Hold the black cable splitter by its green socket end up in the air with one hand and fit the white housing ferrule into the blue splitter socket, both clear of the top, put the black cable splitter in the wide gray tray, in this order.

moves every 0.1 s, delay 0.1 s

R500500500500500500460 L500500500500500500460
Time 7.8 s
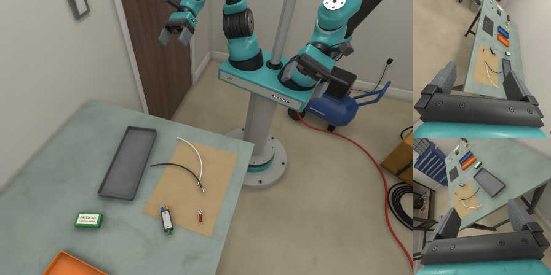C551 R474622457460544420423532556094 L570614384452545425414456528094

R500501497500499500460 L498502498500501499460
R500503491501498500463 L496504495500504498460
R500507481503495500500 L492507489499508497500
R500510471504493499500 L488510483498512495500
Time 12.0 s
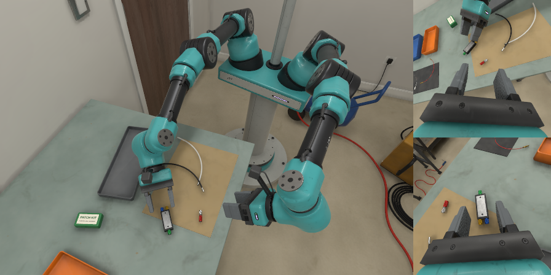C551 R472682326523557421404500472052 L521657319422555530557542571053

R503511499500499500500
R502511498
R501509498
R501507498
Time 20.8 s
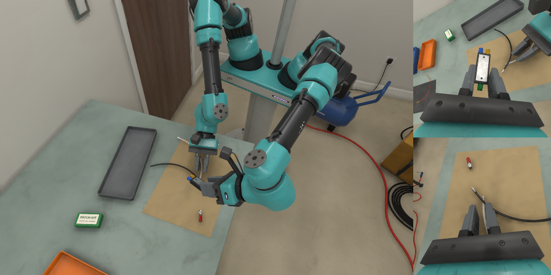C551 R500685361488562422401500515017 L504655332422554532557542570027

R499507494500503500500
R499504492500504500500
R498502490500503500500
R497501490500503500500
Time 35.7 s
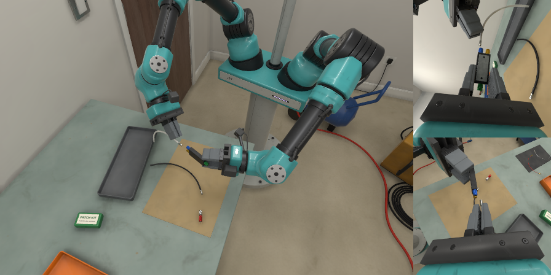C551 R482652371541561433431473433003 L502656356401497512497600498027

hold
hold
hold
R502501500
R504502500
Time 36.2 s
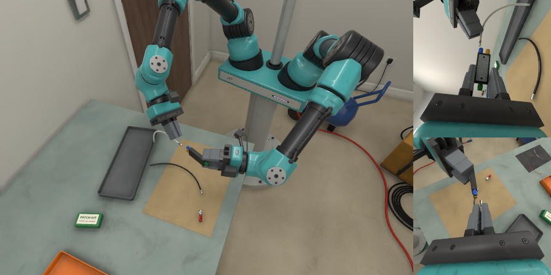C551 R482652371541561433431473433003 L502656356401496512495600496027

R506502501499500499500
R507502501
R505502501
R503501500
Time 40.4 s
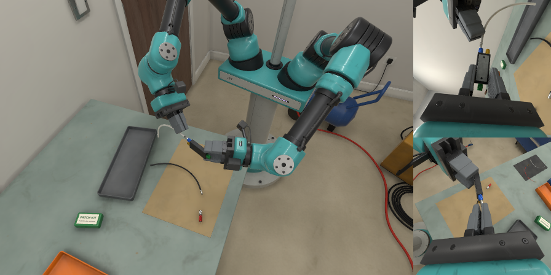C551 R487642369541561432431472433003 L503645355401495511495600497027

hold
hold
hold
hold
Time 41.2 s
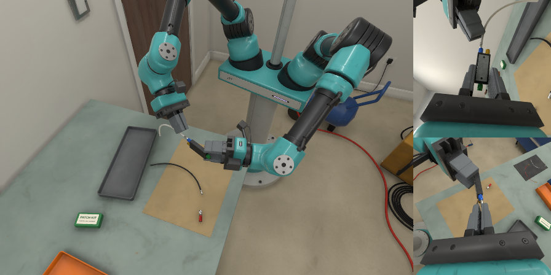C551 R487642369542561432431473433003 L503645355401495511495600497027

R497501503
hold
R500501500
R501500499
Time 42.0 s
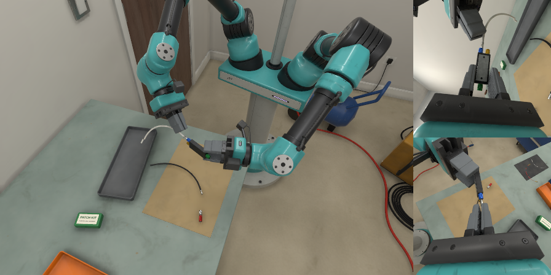C551 R487642370542560432431473433003 L503645355401495511495600497027

hold
hold
hold
hold
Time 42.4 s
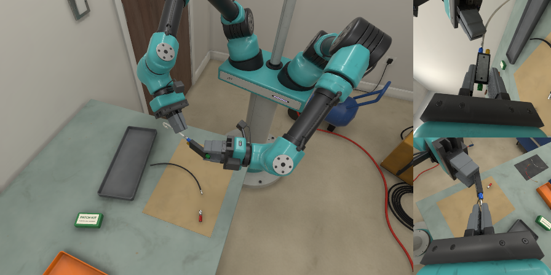C551 R487642370542560432431473433003 L503645355401495511495600497027

hold
hold
hold
hold
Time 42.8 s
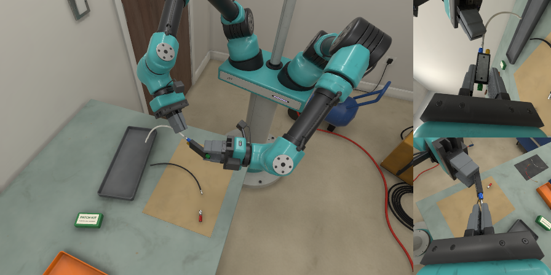C551 R487642370542561432431473433003 L503645355401495511495600497027

hold
hold
hold
hold
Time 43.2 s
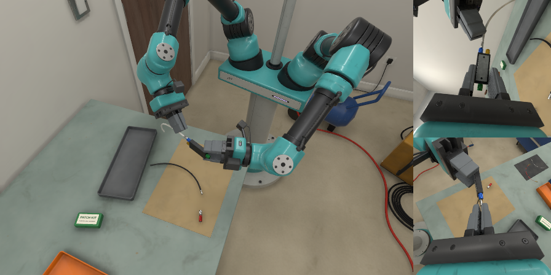C551 R487642370542561432431473433003 L503645355401495511495600497027

hold
hold
R500499500
R499499499
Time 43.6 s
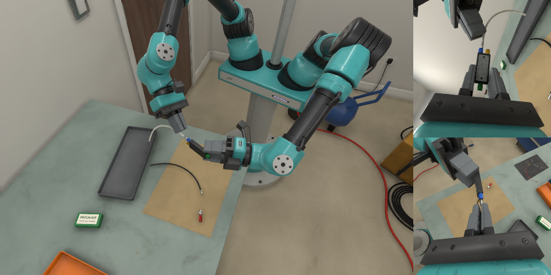C551 R487642370542561432431473433003 L503645355401495511495600497027

R500499499
hold
R501500499
R501500499
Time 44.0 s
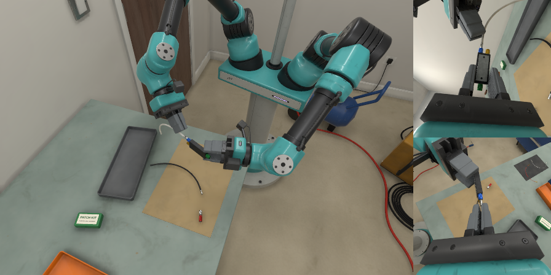C551 R487642370542561432431473433003 L503645355401495511495600497027

R502500499
hold
R501500499
hold
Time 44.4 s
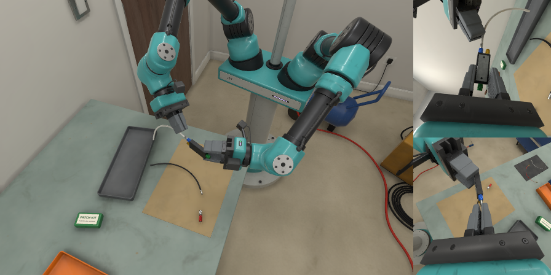C551 R487642369542561433431473433003 L503645355401495511495600497027

hold
hold
hold
hold
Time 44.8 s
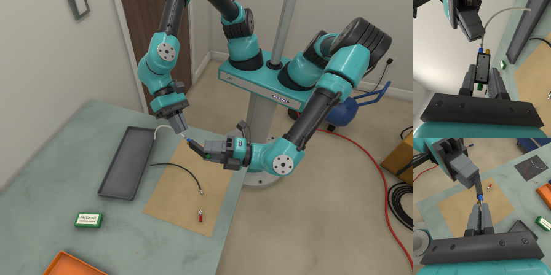C551 R487642369542561433431473433003 L503645355401495511495600497027

R501500499
R502500498
R503500497
R504500497
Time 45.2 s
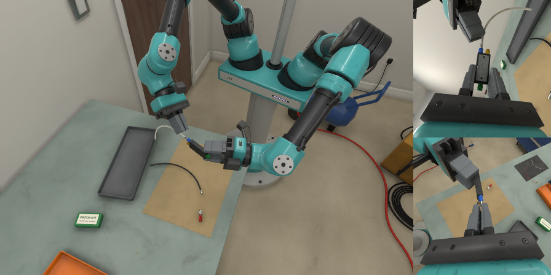C551 R488642369542561433431473433003 L503645355401495511495600497027

R504500497
R504500496
R504500496
R504500496499500499500
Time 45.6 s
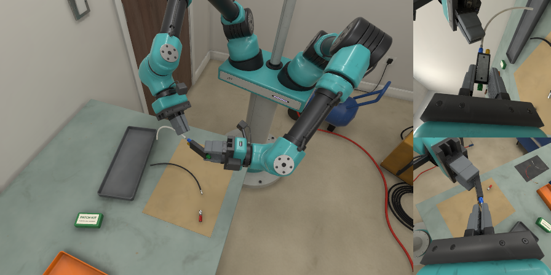C551 R489642368542561433431473433003 L503645355401495511495600497027

R504500496
R504500497
R503499498
hold
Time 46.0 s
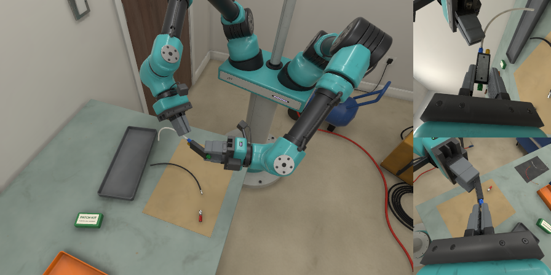C551 R489642367542560432431473433003 L503645355401495511495600497027

hold
R500500500
R498500502
R497499503
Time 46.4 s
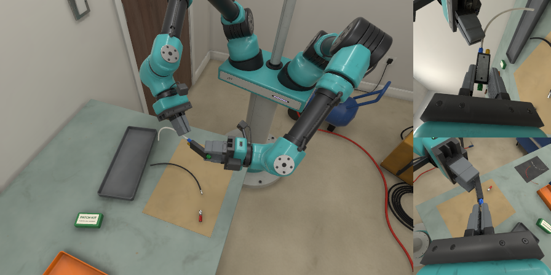C551 R489642367542560432431473433003 L503645355401495511495600497027

R498499502
hold
hold
hold
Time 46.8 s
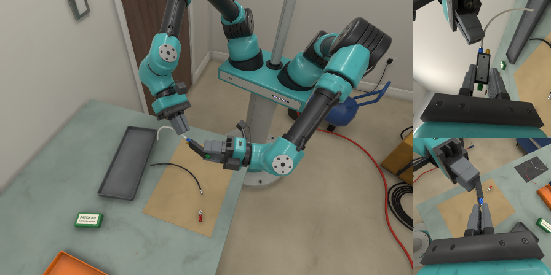C551 R488642368543560432431473433003 L503645355401495511495600497027

R499500500500500500540
R499500500500500500540
R500500500500500500538
hold
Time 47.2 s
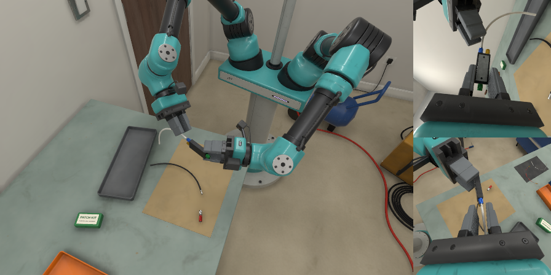C551 R488642368543560432431473433023 L503645355401495511495600497027

hold
hold
hold
hold
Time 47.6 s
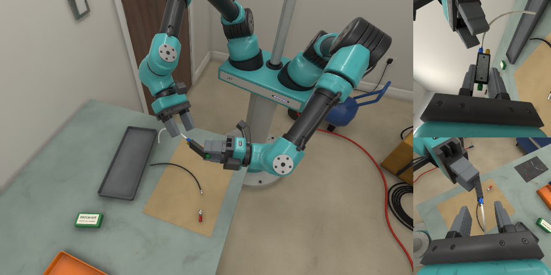C551 R488642368543560432431473433047 L503645355401495511495600497027

R500497502
R499491505
R498481510
R497469517501501500500
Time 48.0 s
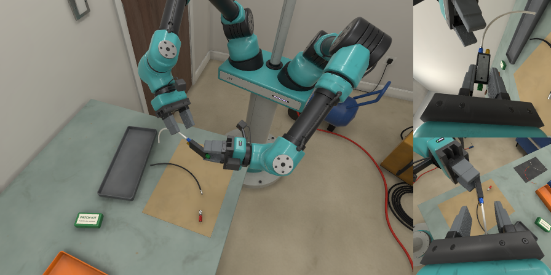C551 R488639369542560432431473433047 L503645355401495511495600497027

R495459523502502499500 L499500501501500500500
R493458527502502498500 L497500502503499498500
R492458530503503497500 L494499504506497496500
R491457531503504497500 L491499506510495494500
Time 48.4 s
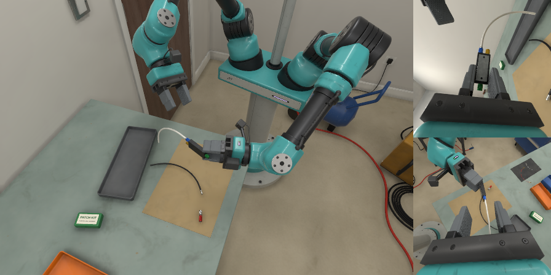C551 R486622380542561432428476434047 L502645356401497510497600500027

R492459531503504497500 L488500508513493492500
R491459531502504497500 L487499509514493491500
R490458531502505498500 L486499509514492491500
R490458531502505498500 L486500509514491492500
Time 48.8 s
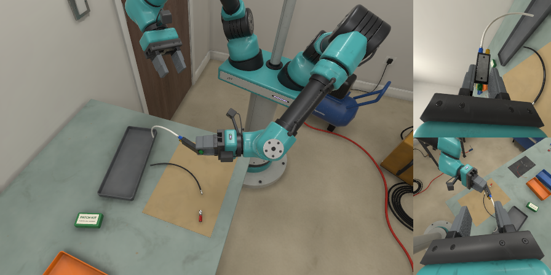C551 R482604393540561432423481439047 L497645359400508501508598519027

R491458531501505498500 L486500510515491492500
R490458531501506498500 L486499510514491492500
R491460529501506498500 L486499510514490492500
R492464526501505498500 L485500510514489493500
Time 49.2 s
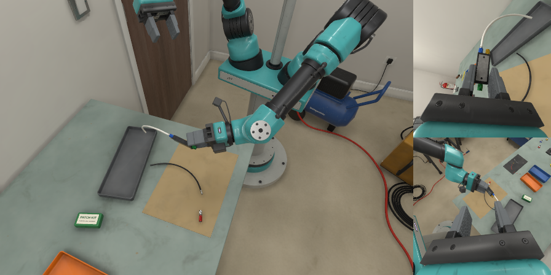C551 R477584408535562429417485446047 L490645364403523489516589544027

R493472521500504498500 L485500510513488494500
R495481514500503499500 L486501510513488494500
R497490508 L486501510513488495500
L486501510512487495500
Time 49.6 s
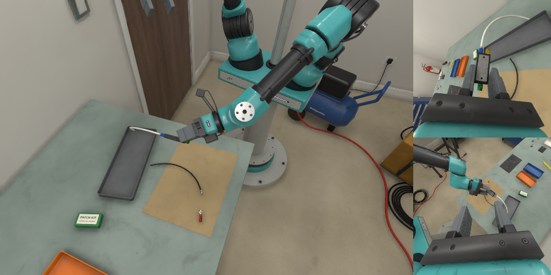C551 R475575415533561428414487450047 L484645368409534478514577563027

R500499500 L485501511512486495500
L485501510512486496500
L486501510511486497500
L486502510510486497500
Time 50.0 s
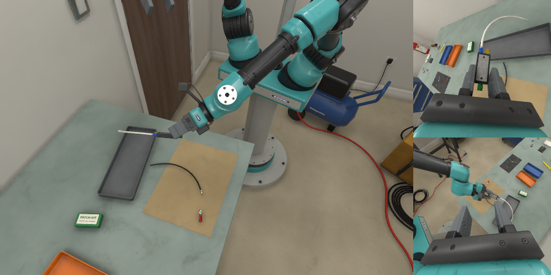C551 R475575415533561428414487450047 L478646372416544468505565576027

L486502510510485497500
L485503510510484498500
L486502510509483499500
L486503510508483500500
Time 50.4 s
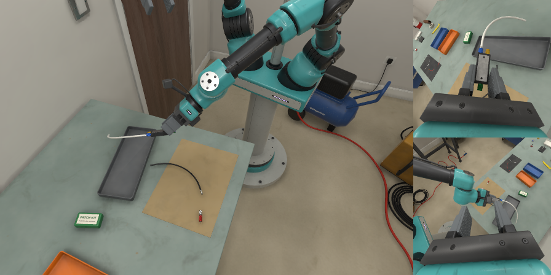C551 R475575415533561428414487450047 L471647377428554456486551585027

L486503510507483500500
L486504510507483500500
L486503510507483501500
L487505510506483501500
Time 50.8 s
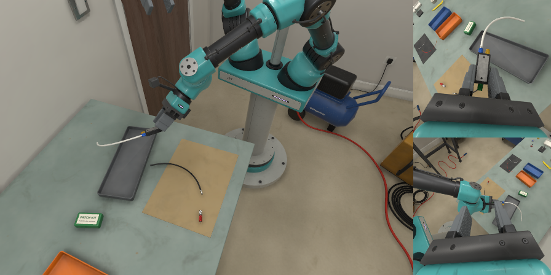C551 R475575415533561428415487450047 L466648381439558446466542584027

L487505510505483502500
L487505510505482502500
L487505509504482503500
L487505510503482503500
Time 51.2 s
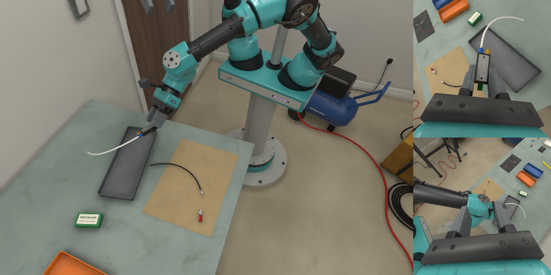C551 R475575415533561428415487450047 L460651386453562437444534575027

L488506509503482504500
L487505510503482504500
L488506509502482505500
L488506510501483505500
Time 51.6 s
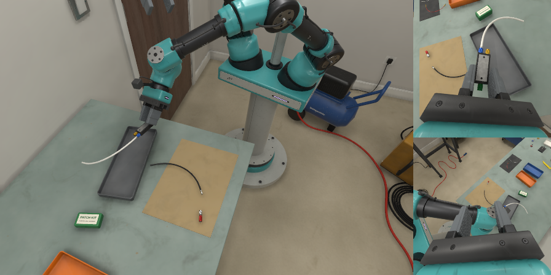C551 R475575415533561428415487450047 L455653390467563430424526559027

L489506509501483505500
L489506510500482506500
L489506509500482506500
L489506508500483506500
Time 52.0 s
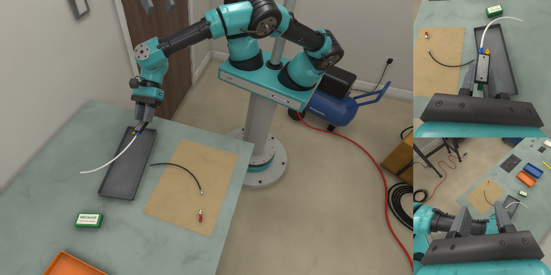C551 R475575415533561428415487450047 L449656394484562423407517534027

L490507509499483507500
L490509509499483508500
L490511508499484508500
L491513507499486507500
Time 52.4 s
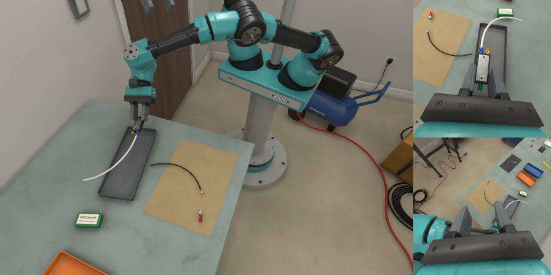C551 R475575415533561428415487450047 L445660398496561421401506509027

L494514506498489505500
L497513503499493503500
L498510501
hold
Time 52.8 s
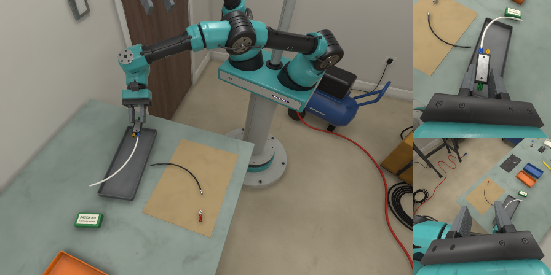C551 R475575415533561428415487450047 L443665400502560420400501498027

hold
hold
hold
hold
L500506501499499500500
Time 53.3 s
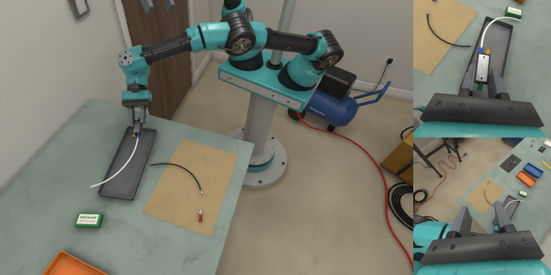C551 R475575415533561428415487450047 L443665400502560420400501498027

L500514503499497501500
L499522504499496501500
L499527504500496501500
L499530504500497500500
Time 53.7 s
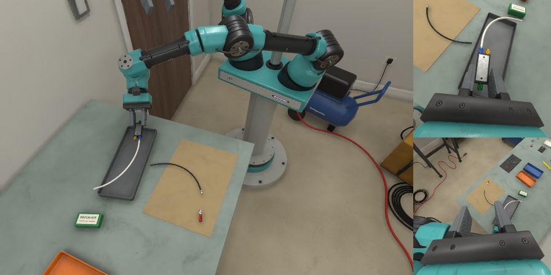C551 R475575415533561428415487450047 L443671401505559420400500494027

L500530503500498500500
L500523502
L500515500
L500510500
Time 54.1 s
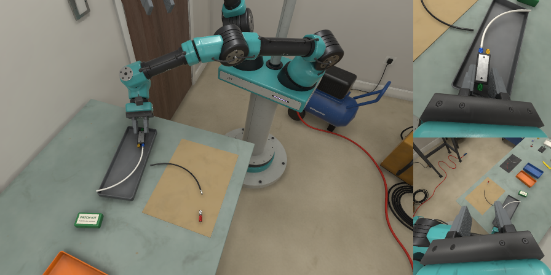C551 R475575415533561428415487450047 L443683402507559420400500491027

L500506500
hold
L500502500
hold
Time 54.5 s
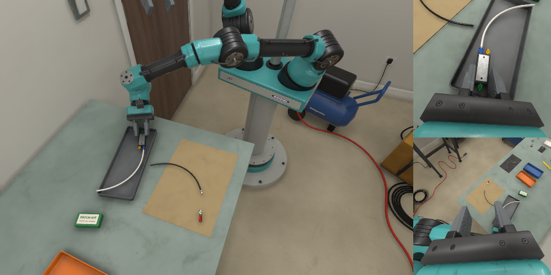C551 R475575415533561428415487450047 L443686402507560420400500491027

hold
L500500500
hold
hold
hold
L500500500
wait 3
L500500500500500500512
hold
hold
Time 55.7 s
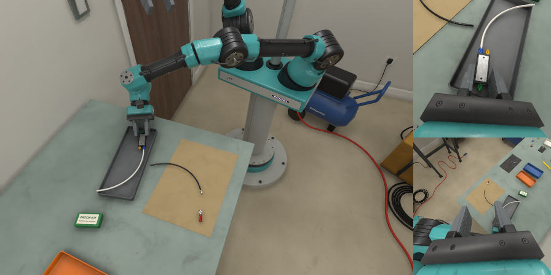C551 R475575415533561428415487450047 L443686402507560420400500491034

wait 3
L500499500
L500493500
L499484501
L499471503
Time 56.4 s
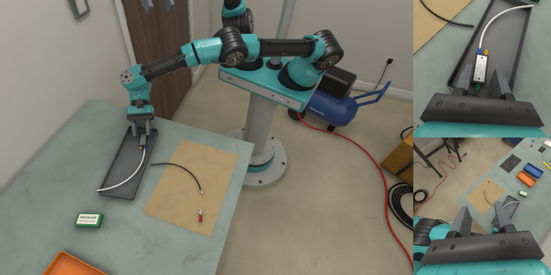C551 R475575415533561428415487450047 L443685402507560420400500491039

L499461508500499500500
L498458517
L497461525
L497466527
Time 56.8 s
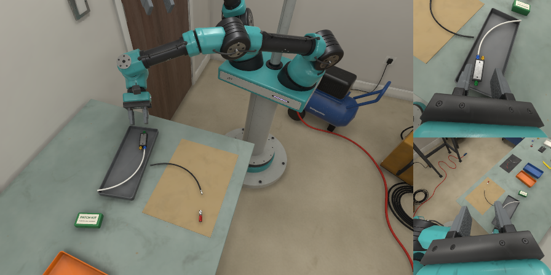C551 R475575415533561428415487450047 L442668407507560420400500491039

L498472524
L499481516
L499489509
L499495504
